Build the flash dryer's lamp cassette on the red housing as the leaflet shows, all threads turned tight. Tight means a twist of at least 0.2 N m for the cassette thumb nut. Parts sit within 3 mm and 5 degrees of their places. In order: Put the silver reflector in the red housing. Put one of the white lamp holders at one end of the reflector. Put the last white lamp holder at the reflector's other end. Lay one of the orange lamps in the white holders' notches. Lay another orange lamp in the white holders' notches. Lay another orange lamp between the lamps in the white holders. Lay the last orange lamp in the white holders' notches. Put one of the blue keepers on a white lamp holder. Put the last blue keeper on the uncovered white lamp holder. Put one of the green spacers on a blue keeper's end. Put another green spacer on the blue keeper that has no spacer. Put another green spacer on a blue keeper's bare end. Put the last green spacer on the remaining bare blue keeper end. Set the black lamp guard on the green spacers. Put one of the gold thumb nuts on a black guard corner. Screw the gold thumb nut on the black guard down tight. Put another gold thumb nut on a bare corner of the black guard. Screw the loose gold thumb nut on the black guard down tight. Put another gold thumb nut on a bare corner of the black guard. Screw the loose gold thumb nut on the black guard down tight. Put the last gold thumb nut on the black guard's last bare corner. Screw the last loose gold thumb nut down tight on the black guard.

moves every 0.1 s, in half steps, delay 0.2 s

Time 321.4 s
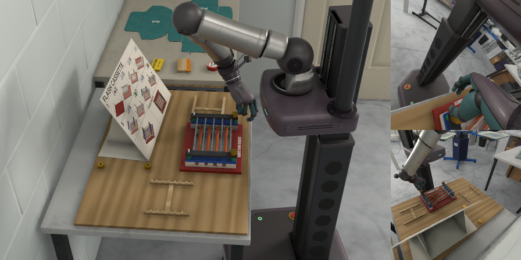C539 R548814650500600500563500423032t511525624i524572625m507572625r490541566l478539559e497697618

R459500501t500496500
R465500493t504502500
R475500492t505505500
Rt505505500
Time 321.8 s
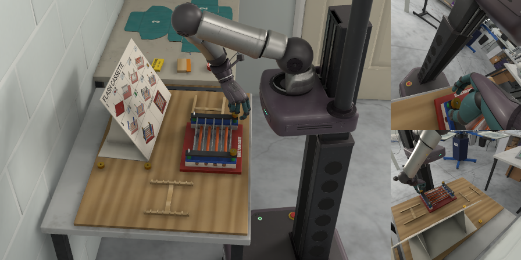C539 R541814652500600500563500423041t510516624i524572625m507572625r490541566l478539559e497698618

hold
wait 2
R502496501t500504500i500496500m500495500
R502494501
R502494501t500504500i500496500m500495500
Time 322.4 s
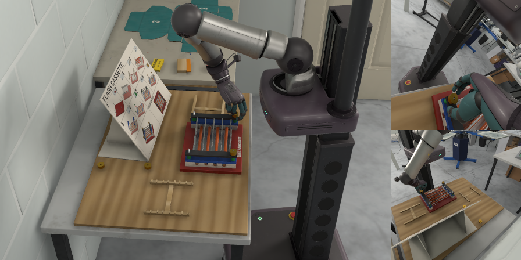C539 R539814651500600500564500423036t515521624i524572625m507572625r490541566l478539559e497698616

Rt500504500i500496500m500495500
Ri500496500m500495500
Rt500504500i500496500m500495500
Rt500504500i500496500m500495500
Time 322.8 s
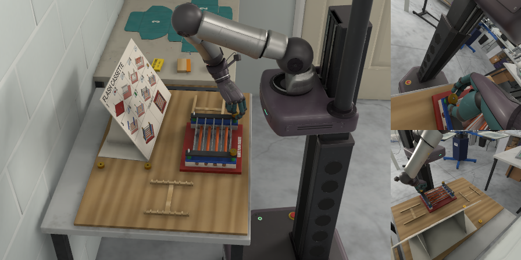C539 R539814651500600500563500423026t515526624i524567625m507566625r490541566l478539559e497697616

Rt500499500i500495500m500500499
Rt500505499i500498500m499496499
Rt501518495i499493498m499491496r500500498l501500498
Rt502525492i498490496m499488495r500500497
Rt502523492l501500497
Rt502523492i498489496m500487495r500500497
